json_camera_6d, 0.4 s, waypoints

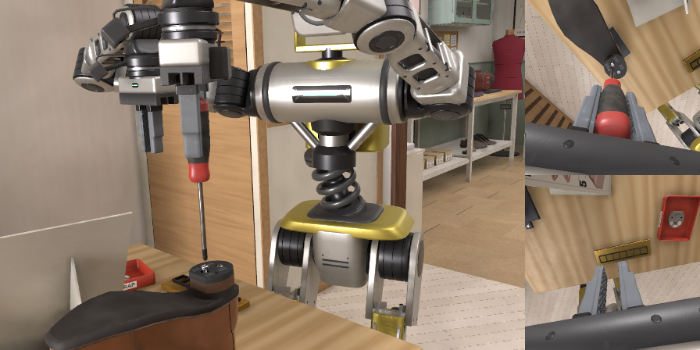R -195 -52 918, 4 98 21, -73 -12 68, 16. L -79 -36 625, 4 98 21, 7 -21 97, 29. Base. Camera 470, -4 -98 -21
{"right": {"position": [-0.195, -0.052, 0.918], "rotation": [-0.687, 0.180, -0.704, -0.726, -0.117, 0.678], "gripper": 0.016}, "left": {"position": [-0.079, -0.036, 0.625], "rotation": [-0.997, 0.019, 0.078, 0.072, -0.213, 0.974], "gripper": 0.029}, "base": [0.000, 0.000, 0.000]}

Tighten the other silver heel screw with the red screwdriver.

{"right": {"position": [-0.194, -0.052, 0.918], "rotation": [-0.687, 0.180, -0.704, -0.726, -0.118, 0.678], "gripper": 0.016}, "left": {"position": [-0.079, -0.026, 0.627], "rotation": [-0.999, 0.033, -0.012, -0.018, -0.212, 0.977], "gripper": 0.000}, "base": [0.000, 0.000, 0.000]}
